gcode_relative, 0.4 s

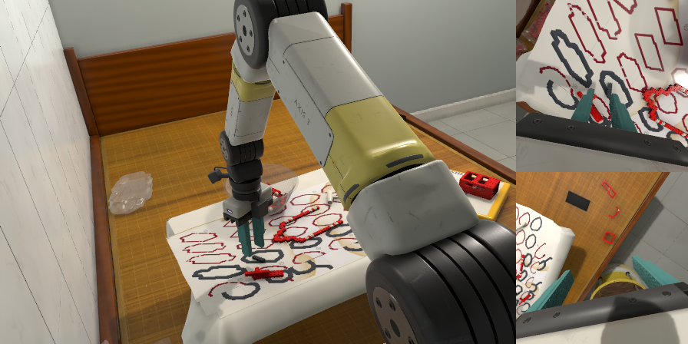R 655 23 616, 0 0 -100, 0 -100 0, 110. L 464 578 316, -1 0 -100, 96 -29 -1, 30. Camera -236 168 976, 76 41 -50, 43 -90 -9

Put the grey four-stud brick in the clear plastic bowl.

T1 G91 G1 X0.0 Y-0.1 Z0.0
T2 G91 G1 X9.4 Y-0.3 Z-19.4 A-0.1 B-0.2 C4.1 S30.2
